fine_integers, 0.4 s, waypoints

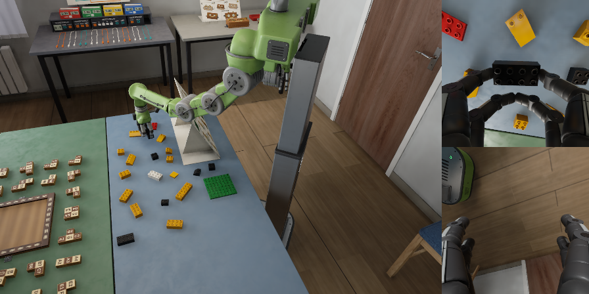R 88 -646 121, 0 0 -100, 38 -93 0, 126, tips 18 -74 147, 18 74 147, -18 74 147, -18 -74 147. L 628 95 68, 0 0 -100, -79 61 0, 57, tips 18 37 146, 18 -36 146, -18 -6 139, -18 6 139. Base. Camera -210 1137 1074, 28 -71 -65, -92 -38 2
8793,-64612,12061,-30826,-6014,40,12610,1842,-7384,14667,1842,7368,14672,-1842,7370,14671,-1842,-7369,14672,62754,9468,6755,13840,-28202,52,5680,1842,3688,14622,1842,-3592,14620,-1842,-585,13869,-1842,587,13869,0,0,0

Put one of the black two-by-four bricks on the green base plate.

8782,-64558,12093,-30831,-6016,32,12610,1842,-7381,14669,1842,7362,14675,-1842,7362,14675,-1842,-7362,14674,62718,9504,6772,13660,-28304,-28,4219,1842,598,13733,1842,538,13127,-1842,138,13531,-1842,-136,13531,-1807,4329,1237
